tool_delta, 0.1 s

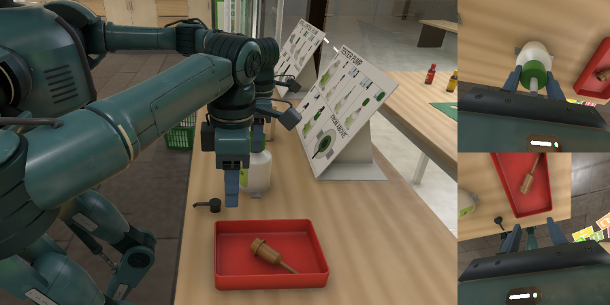R 5 317 432, 0 100 1, 3 1 -100, 52. L 67 370 695, -1 100 1, 2 1 -100, 47. Base. Camera 1317, 0 50 87, 100 0 0

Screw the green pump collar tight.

R500500500 L500500500500500554489 B500500500
